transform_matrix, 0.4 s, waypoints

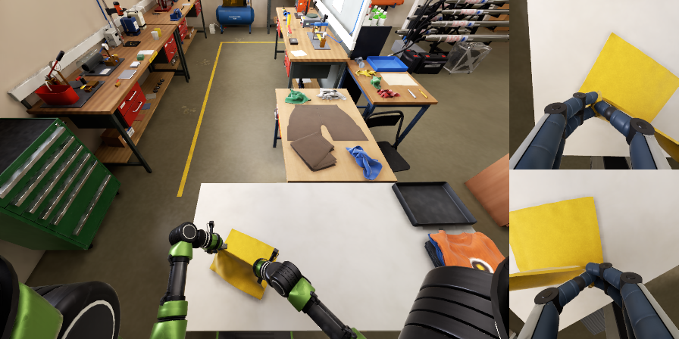R 264 -41 157, 8 -4 -100, -48 -88 -1, 0, tips 0 -6 142, 12 -3 143, -12 2 145. L 364 165 154, 9 -4 -100, 0 -100 4, 0, tips 0 9 144, 12 -3 147, -12 -3 146. Base. Head 0 52. Camera 106 0 1041, 62 0 -78, 0 -100 0
right matrix: 0.872 -0.482 0.081 0.264 -0.481 -0.876 -0.037 -0.041 0.089 -0.007 -0.996 0.157; gripper: 0.000; thumb: 0.000 -0.006 0.142; index: 0.012 -0.003 0.143; middle: -0.012 0.002 0.145
left matrix: 0.996 0.003 0.086 0.364 0.007 -0.999 -0.043 0.165 0.086 0.044 -0.995 0.154; gripper: 0.000; thumb: 0.000 0.009 0.144; index: 0.012 -0.003 0.147; middle: -0.012 -0.003 0.146
base: 0.000 0.000 0.000
head: 0.001 0.902

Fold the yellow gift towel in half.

right matrix: 0.875 -0.481 0.055 0.307 -0.481 -0.877 -0.026 -0.063 0.061 -0.004 -0.998 0.111; thumb: 0.000 0.018 0.128; index: 0.012 -0.019 0.133; middle: -0.012 -0.019 0.133
left matrix: 0.998 0.006 0.063 0.405 0.008 -0.999 -0.031 0.144 0.062 0.031 -0.998 0.108; thumb: 0.000 -0.020 0.126; index: 0.012 0.021 0.132; middle: -0.012 0.019 0.133
head: 0.000 0.903
